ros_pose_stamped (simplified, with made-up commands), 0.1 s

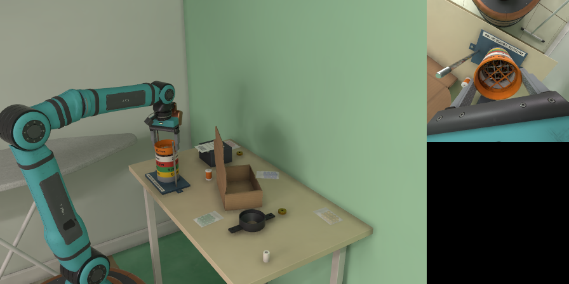R 493 103 163, 0 0 -100, -53 85 0, 91. Camera -273 -1287 870, 54 74 -41, 80 -60 -3
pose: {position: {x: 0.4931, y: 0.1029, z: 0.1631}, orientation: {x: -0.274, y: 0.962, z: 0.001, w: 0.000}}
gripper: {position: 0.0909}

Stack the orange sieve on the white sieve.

pose: {position: {x: 0.4929, y: 0.1030, z: 0.1540}, orientation: {x: -0.274, y: 0.962, z: 0.001, w: 0.000}}
gripper: {position: 0.0849}
